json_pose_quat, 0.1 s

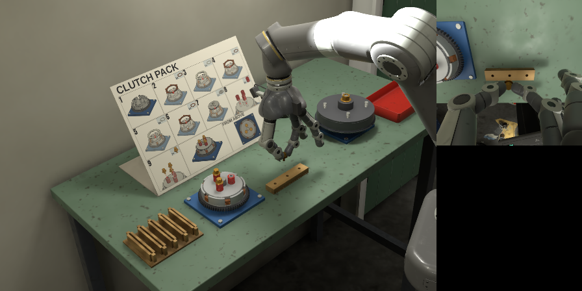R 511 -46 92, -7 4 -100, -43 -90 0, 7, tips 0 -18 175, 30 95 176, 0 13 177, -30 94 176. Base. Camera 55 1055 897, 42 -72 -55, -88 -46 -7
{"arm": {"position": [0.511, -0.046, 0.092], "rotation": [0.011, -0.975, 0.218, 0.040], "gripper": 0.007, "thumb": [0.000, -0.018, 0.175], "index": [0.030, 0.095, 0.176], "middle": [0.000, 0.013, 0.177], "ring": [-0.030, 0.094, 0.176]}, "base": [0.000, 0.000, 0.000]}

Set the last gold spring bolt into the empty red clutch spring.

{"arm": {"position": [0.519, -0.033, 0.100], "rotation": [0.021, -0.999, -0.003, 0.031], "gripper": 0.000, "thumb": [0.000, -0.012, 0.173], "index": [0.030, 0.095, 0.177], "middle": [0.000, 0.005, 0.174]}, "base": [0.000, 0.000, -0.001]}
